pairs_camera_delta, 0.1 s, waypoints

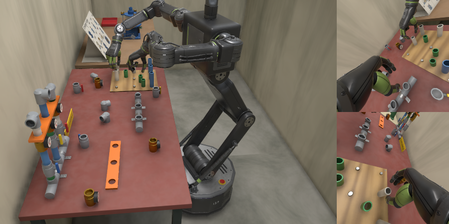R -329 -293 1835, -2 82 57, -34 53 -78, 41, tips 15 19 124, 24 74 125, 6 75 125, -10 40 66, -21 39 59. L -168 -233 1596, -2 82 57, 95 19 -24, 41, tips 15 -19 124, 24 -74 125, 6 -75 125, -10 -40 66, -21 -39 59. Base. Camera 1702, 2 -82 -57

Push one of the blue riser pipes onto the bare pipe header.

R: position x=+0 y=+0 z=+0 rotation rx=+0.0 ry=+0.1 rz=+0.0 grip=+1 thumb thumb_x=+0 thumb_y=-1 thumb_z=+0 index index_x=+0 index_y=+2 index_z=+0 middle middle_x=+0 middle_y=+1 middle_z=+0 ring ring_x=+0 ring_y=+0 ring_z=+0 little little_x=+0 little_y=+0 little_z=+0 | L: position x=+14 y=-10 z=+31 rotation rx=+0.1 ry=+8.1 rz=+5.1 grip=+1 thumb thumb_x=+0 thumb_y=+1 thumb_z=+0 index index_x=+0 index_y=-2 index_z=+0 middle middle_x=+0 middle_y=+0 middle_z=+0 ring ring_x=+0 ring_y=+0 ring_z=+1 little little_x=+0 little_y=+0 little_z=+0
